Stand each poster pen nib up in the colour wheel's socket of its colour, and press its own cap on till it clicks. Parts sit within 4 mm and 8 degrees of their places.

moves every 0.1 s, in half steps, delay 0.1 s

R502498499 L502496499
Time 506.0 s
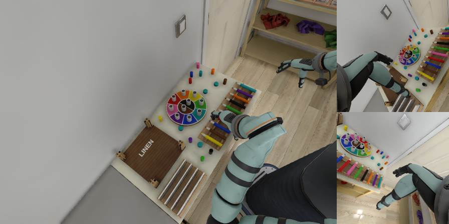C561 R604655366500600500441500581080t513490603i518589604m503590605e682645367 L534647311500600500559500419081t513510603i518411604m503410605e524646237

L496486493
L488468486
L474448473
L459432458e472448465
L447432447e480456454
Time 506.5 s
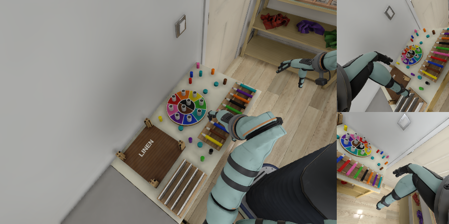C561 R604656366500600500441500581080t513490603i518589604m503590605e682645367 L529639307500600500559500419081t513510603i518411604m503410605e520640234

L438440440e489468449
L444454446e495480457
R502496499 L458468459e499490469
L478482476
L494492492
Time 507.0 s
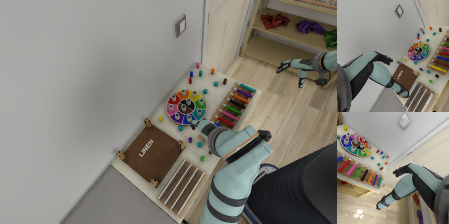C561 R604655365500600500441500581080t513490603i518589604m503590605e682645367 L515626294500600500559500419081t513510603i518411604m503410605e517632222

hold
hold
hold
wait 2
L505494497
hold
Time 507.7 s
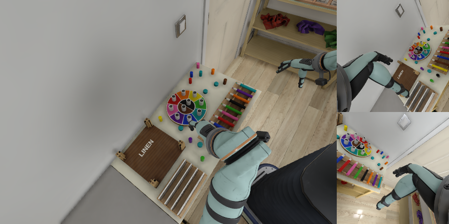C561 R604656366500600500441500581080t513490603i518589604m503590605e682645367 L515626293500600500559500419081t513510603i518411604m503410605e517632221

hold
hold
B503502503
B512506512
B524513525
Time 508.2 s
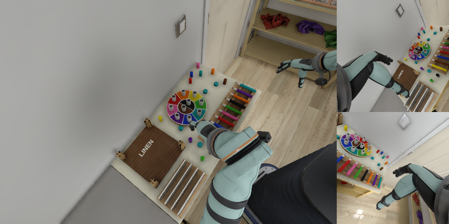C561 R604655366500600500441500581080t513490603i518589604m503590605e681645368 L515625293500600500559500419081t513510603i518411604m503410605e516631221

B535520537
B544525546
B549528551
B551530553
B549529552
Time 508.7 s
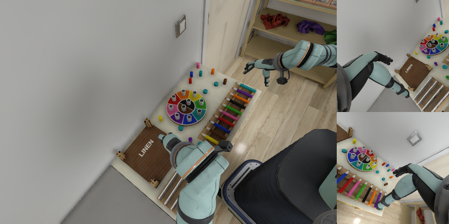C561 R567656368500600500430500571080t513490603i518589604m503590605e643645381 L490626284500600500570500429081t513510603i518411604m503410605e503632213

B544526547
B536521539
R512494496 B526515528
B514508515
hold
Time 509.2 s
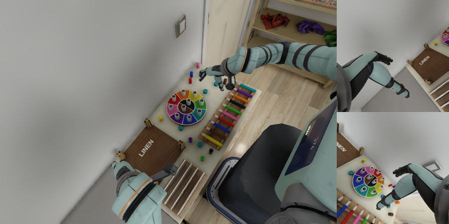C561 R526656364501600500419500559080t513490603i518589604m503590605e601645390 L463626268501600500581500441081t513510603i518411604m503410605e489631199

hold
hold
hold
hold
hold
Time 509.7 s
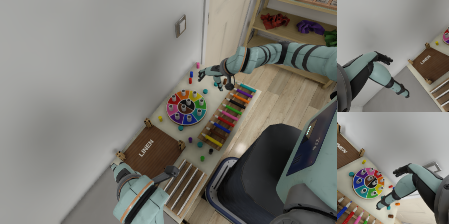C561 R527655364500600500419500558080t513490603i518589604m503590605e598645390 L465625267500600500581500442081t513510603i518411604m503410605e488631199

hold
hold
hold
hold
Rm500499500
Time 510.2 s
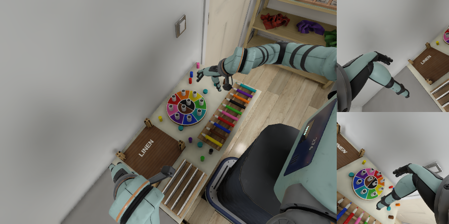C561 R526655364500600500419500558080t513490603i518589604m503590605e598645390 L464625267500600500581500442081t513510603i518411604m503410605e488631199

Ri498500500m500487500
Ri497500500m500460488
Ri496500500m501454471
Ri497500500m502465461
Rm502484469
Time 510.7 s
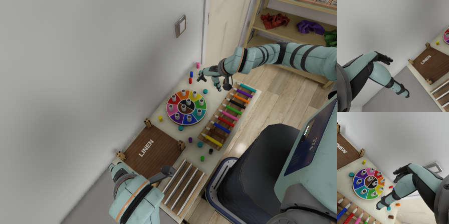C561 R525656364500600500419500558068t513490603i515589604m503552594e598645390 L463626267500600500581500442081t513510603i518411604m503410605e488631199

Ri499500500m501495484
hold
hold
hold
R500496500499502503500
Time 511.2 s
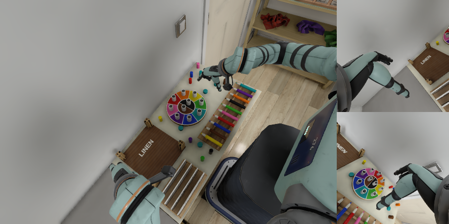C561 R525656364500600500419500558060t513490603i513589604m505536563e598645390 L463626267500600500581500442081t513510603i518411604m503410605e488631199

R494496501495504507500e501498502
R487494500492508511500e503494505
R480492501491512516500e503494505
R475488504487512523500e507494505
R469484505486512528500e509492509
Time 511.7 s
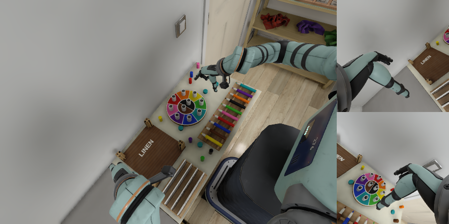C561 R520654364487599492424495565060t513490603i513589604m505536563e599644391 L464626267500600500581500442081t513510603i518411604m503410605e488631199

R460478506485514535500e509490509
R455470508485512540500e510488510
R449460511486508546500e511486512
R447450510486504551500e514486513
R448440510487498557500e516486512
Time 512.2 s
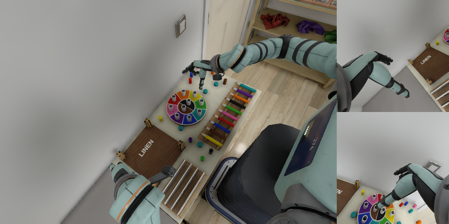C561 R505645366450585482436478573060t513490603i513589604m505536563e601640394 L464626267500600500581500442081t513510603i518411604m503410605e488631199

R453430505491490559500e518484513
R461424498495482559500e518484513
R471420488502474558500e518482513
R485424476507464555500e518482513
R499432464511456551500e520480512
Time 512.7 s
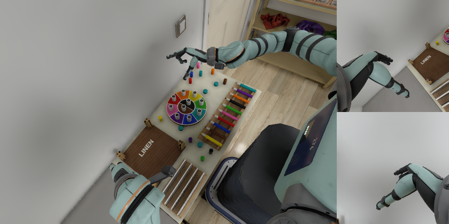C561 R494624363419548465442447561060t513490603i513589604m505536563e606635398 L464626267500600500581500442081t513510603i518411604m503410605e488631199

R513446452518448542500e517480511
R529466444526442531500e519480510
R544490442533440523500e519480510
R555512446539438513500
R564536454542438502500
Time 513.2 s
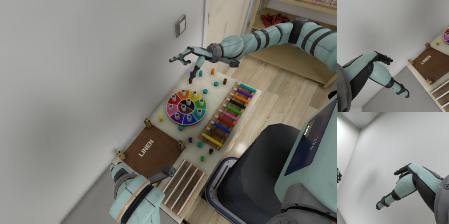C561 R502618348436542436439421510060t513490603i513589604m505536563e611628401 L464626267500600500581500442081t513510603i518411604m503410605e488631199

R571552467542440493500e518478508
R576566482543444484500e515480508
R580574498544448476500e515478508
R583576515540454469500e513478507
R583570528538460466500e514478506
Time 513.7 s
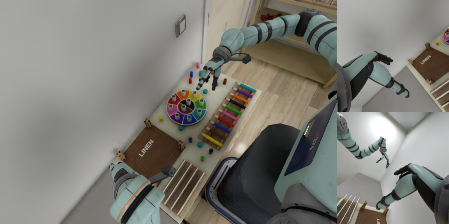C561 R522636344474571435438436455060t513489603i513589604m505536563e616624403 L464626267500600500581500442081t513510603i518411604m503410605e488631199

R581562536535466463500e512480505
R577552543531472461500e509480504
R571542544529478462500e506482503
R564532543526482463500e506484503
R555524539521486468500e504486503
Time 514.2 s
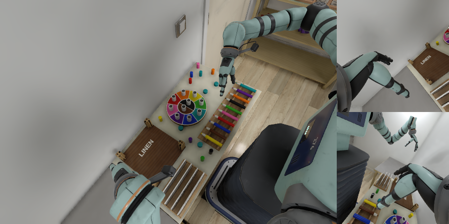C561 R544652356518589458439476425060t513489603i513589604m505536563e620618404 L464625267500600500581500442081t513510603i518411604m503410605e488631199

R545514533517490473500e504488503
R537508526514494479500e501492502
R527504517510496485500e503496501
R516500509506498490500
hold
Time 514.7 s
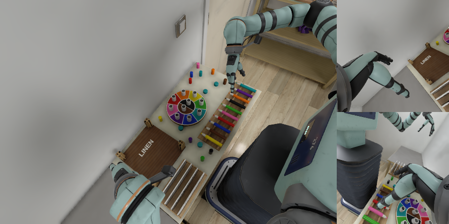C561 R555656364539588471441500419060t513489603i513589604m505536563e622616405 L464625267500600500581500442081t513510603i518411604m503410605e488631199

hold
R502498499
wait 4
R504496498
hold
R503496496
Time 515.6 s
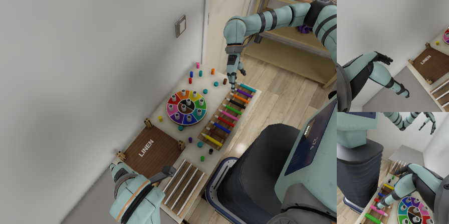C561 R555656364539587472442500419060t513489603i513589604m505536563e622615405 L464626267500600500581500442081t513510603i518411604m503410605e488631199

hold
hold
R502500499 L502500499e500496496
R502508499e496508502 L502508499e502476470
R502520499e497520504 L502520499e504460452
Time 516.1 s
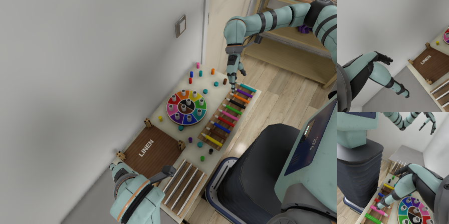C561 R555657364539587472442500419060t513489603i513589604m505536563e622616405 L464627267500600500581500442081t513510603i518411604m503410605e488629196

R502530499e496532505 L502530499e506462452
R501538502e497540506 L500538500e509470457
R501548502e497546506 L500548500e511480462
R500552500499500498500e497548506 L502552499e512488471
R502546499e497544506 L502544499499500498500e508496482
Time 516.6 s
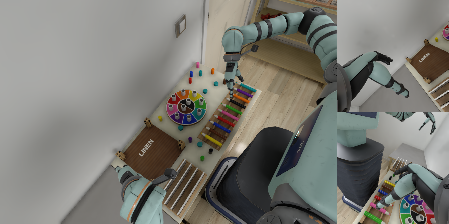C561 R555668364540587471442500419060t513489603i513589604m505536563e621625406 L463638267500600499581500442081t513510603i518411604m503410605e490622186

R502538499e498540505 L502538499e507500487
R502530499e498534505 L502530499e506504490
R504528498e498532505 L503528496e505508493
R504530498e498534505 L503530496e505510493
R502530499e498532508 L502530499e504512495
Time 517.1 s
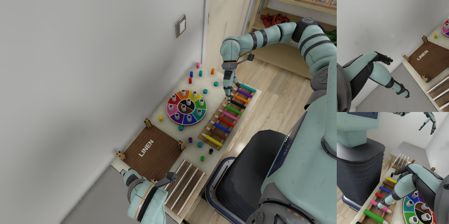C561 R555680364540587471442500419060t513489603i513589604m505536563e621637408 L463650267501600499581499442081t513510603i518411604m503410605e493623182

R500536500e498538508 L502534499e503520496
R502538499e498542508 L503538501e502526499
R503538501e498542508 L502538499e500534500
R502538499e498542508 L502538499e498544501
R502534499e498540508 L504534498e496546502
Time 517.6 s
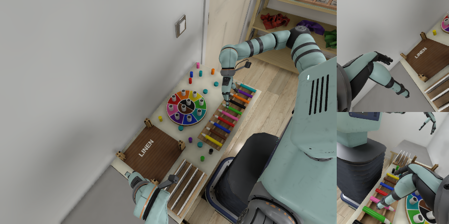C561 R555690364540587471442500419060t513489603i513589604m505536563e621646410 L463660268501600499581499442081t513510603i518411604m503410605e493629182

R504532498e498538508 L504532498e496546502
R504532498e498538508 L503532496e496548502
R502524499501500502500e498534508 L504524498501500502500e496544502
R502514499e499524507 L505512497e498530501
R504502498 L505500497e498510501
